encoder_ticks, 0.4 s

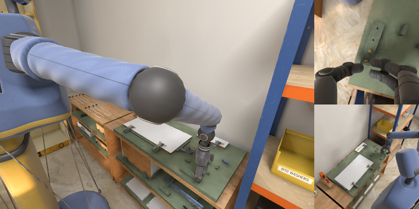R joints 80 69 -110 90 -61 -4 85, 657 -631 70, 0 0 -100, 89 45 0, 13, tips 0 -19 158, 15 17 160, -15 17 160. Torso joints 849. Base. Camera 133 -1008 751, 51 76 -40, 83 -56 -1
2961,2830,798,3077,1354,2003,3010,13,0,-19,158,15,17,160,-15,17,160,849,0,0,2048

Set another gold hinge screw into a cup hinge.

2956,2829,798,3077,1361,1998,3010,13,0,-18,158,15,17,160,-15,17,160,849,0,0,2048
